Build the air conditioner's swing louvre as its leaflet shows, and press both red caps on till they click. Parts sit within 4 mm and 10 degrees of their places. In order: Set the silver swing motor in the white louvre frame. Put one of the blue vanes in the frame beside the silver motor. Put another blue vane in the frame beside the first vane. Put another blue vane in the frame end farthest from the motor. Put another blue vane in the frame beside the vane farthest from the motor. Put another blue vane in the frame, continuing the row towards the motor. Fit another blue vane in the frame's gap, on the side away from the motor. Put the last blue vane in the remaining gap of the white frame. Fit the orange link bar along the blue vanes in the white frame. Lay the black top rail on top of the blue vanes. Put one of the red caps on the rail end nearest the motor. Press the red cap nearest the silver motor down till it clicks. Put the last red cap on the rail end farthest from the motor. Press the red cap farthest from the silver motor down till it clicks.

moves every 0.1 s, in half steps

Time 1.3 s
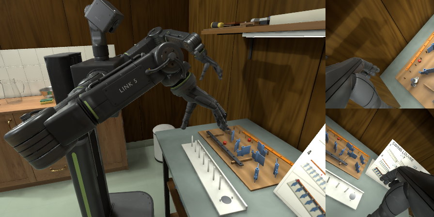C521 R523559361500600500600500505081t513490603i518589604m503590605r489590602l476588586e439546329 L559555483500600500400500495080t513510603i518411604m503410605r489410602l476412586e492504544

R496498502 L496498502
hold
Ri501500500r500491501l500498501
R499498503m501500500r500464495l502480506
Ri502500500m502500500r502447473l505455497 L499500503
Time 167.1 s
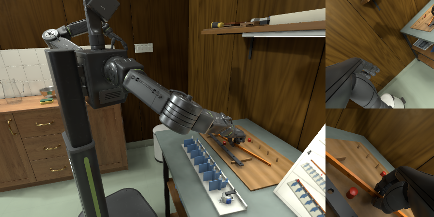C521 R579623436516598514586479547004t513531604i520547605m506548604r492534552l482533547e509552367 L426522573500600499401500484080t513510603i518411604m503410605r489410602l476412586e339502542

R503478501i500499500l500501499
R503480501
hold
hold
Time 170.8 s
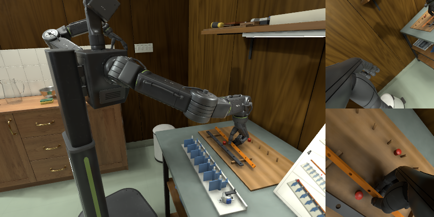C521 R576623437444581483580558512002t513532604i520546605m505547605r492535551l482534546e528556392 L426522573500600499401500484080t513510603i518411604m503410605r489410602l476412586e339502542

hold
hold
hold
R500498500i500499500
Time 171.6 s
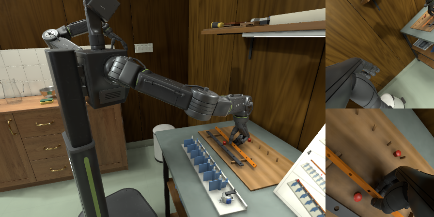C521 R577623437444581482580558513005t513530604i520547605m505548605r492535551l482534546e529555393 L426522573500600499401500484080t513510603i518411604m503410605r489410602l476412586e339502542

R512490503t500497500i500503500m500503500e507490510
R510490502t500494500i500507500m500506500r500500501l500500501e506490508
R507492501t500492500i500509500m500509500r500500502e505490506
Ri500508500l500500501
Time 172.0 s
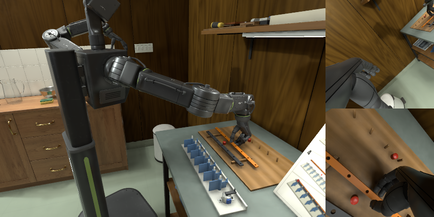C521 R579622438444581482580558513017t513525604i520554605m505554605r492535552l482534547e530553394 L426522573500600499401500484080t513510603i518411604m503410605r489410602l476412586e339502542

Rt500496500r500500502l500500501
Rl500500501
Rr500500502l500500501
Rt500499500l500500501
Rl500500501
Rr500499501
Rl501499501
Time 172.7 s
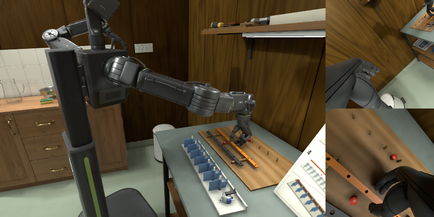C521 R579622438444581482580558513026t513520604i520558605m505558605r492534555l482534549e530553395 L426522573500600499401500484080t513510603i518411604m503410605r489410602l476412586e339502542

R497494499502500495500
R496490497503500488500
R494486496507500477500
R493486495509498469500
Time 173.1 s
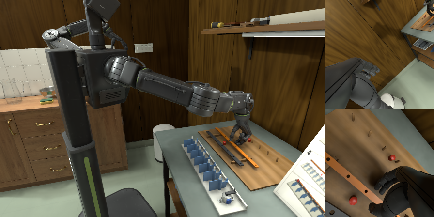C521 R579621438449585484584553514026t513520604i520558605m505559605r492533556l482533550e529552391 L426522573500600499401500484080t513510603i518411604m503410605r489410602l476412586e339502542

R489486496513498463500
R489486496515500457500
R488488494516500455500
R488490494516500455500
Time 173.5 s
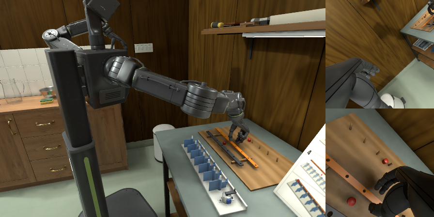C521 R579619437471595490594531517026t513520604i520558605m505559605r492533556l482533550e524548381 L426522573500600499401500484080t513510603i518411604m503410605r489410602l476412586e339502542

R487494495515498457500
R488496497514498460500
R490498498511498468500
R493498499509500478500
